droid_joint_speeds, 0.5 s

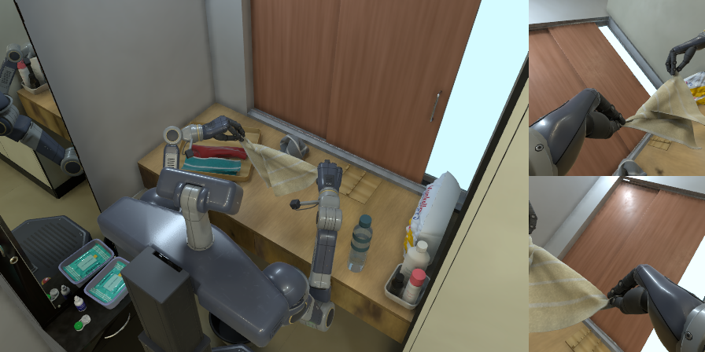R joints 8 34 -20 112 29 -54 -4, 572 -28 1124, 66 43 -61, 54 30 79, 0, tips 15 43 125, 25 49 125, 5 52 126, -13 47 122, -28 49 110. L joints 50 44 -13 93 89 -79 -43, 539 294 1129, 58 -52 -62, -46 42 -78, 0, tips 10 -46 123, 22 -45 124, 3 -54 128, -13 -47 122, -27 -49 110. Torso joints 553. Base. Camera -418 -543 2235, 55 42 -72, 60 -80 -1

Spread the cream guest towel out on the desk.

[0.02, 0.00, 0.00, 0.00, 0.03, 0.00, -0.03, 1.00, 0.000, 0.000, 0.000, 0.000, 0.000, 0.000, 0.000, 0.000, 0.000, 0.000, 0.000, 0.000, 0.000, 0.000, 0.000, 0.00, 0.00, 0.00, -0.01, 0.01, 0.00, -0.01, 1.00, 0.000, 0.000, 0.000, 0.000, 0.000, 0.000, 0.000, 0.000, 0.000, 0.000, 0.000, 0.000, 0.000, 0.000, 0.000, 0.000, 0.000, 0.000, 0.000]
